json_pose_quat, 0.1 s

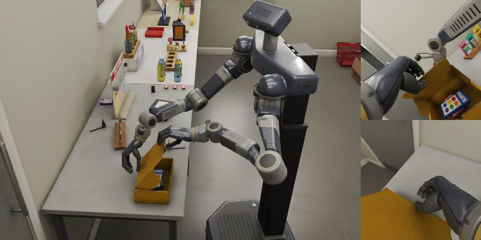R 641 129 86, -18 50 -84, 98 -1 -21, 17, tips 15 31 124, 21 63 125, 4 63 125, -12 64 121, -28 66 109. L 496 157 245, 61 -10 -78, -73 32 -61, 17, tips 16 -33 123, 21 -64 125, 4 -66 125, -12 -66 121, -27 -68 109. Base. Camera 545 1393 1172, -8 -83 -55, -100 10 -1
{"right": {"position": [0.641, 0.129, 0.086], "rotation": [0.256, -0.702, -0.655, -0.111], "gripper": 0.017, "thumb": [0.015, 0.031, 0.124], "index": [0.021, 0.063, 0.125], "middle": [0.004, 0.063, 0.125], "ring": [-0.012, 0.064, 0.121], "little": [-0.028, 0.066, 0.109]}, "left": {"position": [0.496, 0.157, 0.245], "rotation": [0.235, -0.537, 0.777, -0.229], "gripper": 0.017, "thumb": [0.016, -0.033, 0.123], "index": [0.021, -0.064, 0.125], "middle": [0.004, -0.066, 0.125], "ring": [-0.012, -0.066, 0.121], "little": [-0.027, -0.068, 0.109]}, "base": [0.000, 0.000, 0.000]}

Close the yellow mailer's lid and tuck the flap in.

{"right": {"rotation": [0.256, -0.703, -0.654, -0.111], "gripper": 0.018, "thumb": [0.015, 0.030, 0.125], "index": [0.021, 0.064, 0.125], "middle": [0.004, 0.062, 0.125], "ring": [-0.012, 0.065, 0.121]}, "left": {"position": [0.500, 0.156, 0.240], "rotation": [0.234, -0.538, 0.777, -0.230], "gripper": 0.020, "thumb": [0.015, -0.032, 0.123], "index": [0.021, -0.063, 0.125], "middle": [0.004, -0.065, 0.125]}}
